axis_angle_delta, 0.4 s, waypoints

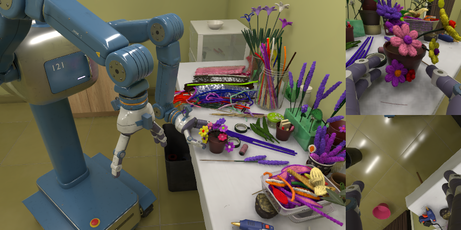R 618 -90 190, 0 0 -100, 1 100 0, 126, tips 0 -75 146, 12 74 147, -12 74 147. L 618 243 30, 99 -1 -17, -1 -100 0, 74, tips 0 46 146, 12 -45 147, -12 -45 147. Camera 976 -381 609, -54 63 -55, 76 64 -1

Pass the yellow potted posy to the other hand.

right position: 0.0 0.0 0.0
left position: 1.4 -0.1 -0.2; rotation: 0.08 0.97 0.22 0.2; gripper: 7.5; thumb: 0.0 0.0 0.0; index: 0.0 0.0 0.0; middle: 0.0 0.0 0.0
